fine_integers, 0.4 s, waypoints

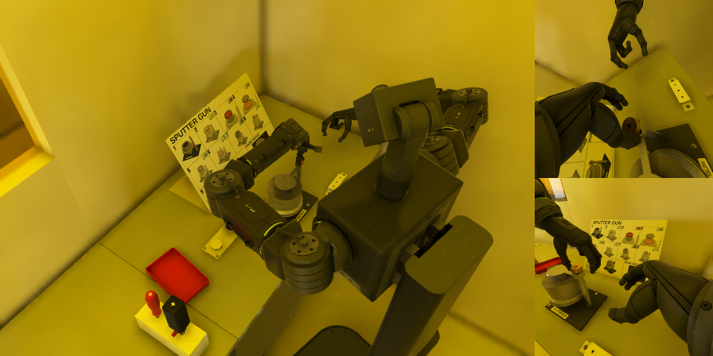R 470 -330 182, -17 67 -72, 93 35 10, 42, tips 13 12 104, 20 67 105, 5 67 105, -8 34 56, -18 33 50. L 476 -189 180, 0 0 -100, -53 85 0, 51, tips 13 -7 104, 20 -71 105, 6 -71 105, -9 -34 55, -18 -33 50. Base. Camera -237 588 1249, 50 -44 -75, -66 -75 0
46976,-33046,18164,-13729,-20778,-6720,4201,1268,1217,10427,1973,6669,10527,536,6687,10523,-823,3367,5569,-1790,3301,5033,47569,-18929,18016,8728,-30175,-59,5138,1280,-660,10384,1976,-7050,10523,571,-7064,10484,-869,-3407,5539,-1811,-3267,5016,0,0,0

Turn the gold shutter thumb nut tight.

46981,-33074,18149,-13731,-20781,-6717,4215,1286,1245,10428,1971,6688,10528,531,6623,10553,-825,3371,5628,-1762,3304,5068,46764,-17575,17977,13801,-28208,-56,4382,1269,-753,10403,1975,-6204,10527,569,-6224,10490,-871,-3409,5554,-1771,-3269,4945,7,-16,-6
